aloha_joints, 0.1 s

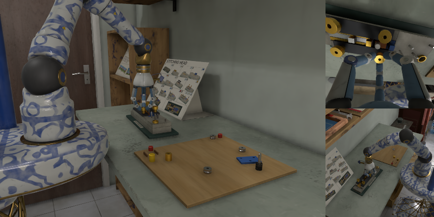R joints -59 34 -36 105 27 50 123, 443 237 90, -2 1 -100, -39 -92 0, 21, tips 0 -18 146, 16 9 146, -17 9 147. Torso joints 587. Base. Camera 39 -784 351, 42 87 -24, 90 -44 -1
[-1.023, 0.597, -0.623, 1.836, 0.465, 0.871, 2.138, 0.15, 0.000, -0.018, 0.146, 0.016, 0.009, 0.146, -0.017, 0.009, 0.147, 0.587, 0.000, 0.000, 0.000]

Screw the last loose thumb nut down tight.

[-1.009, 0.588, -0.601, 1.837, 0.444, 0.868, 2.059, 0.16, 0.000, -0.020, 0.146, 0.016, 0.008, 0.146, -0.018, 0.010, 0.147, 0.587, 0.000, 0.000, 0.000]
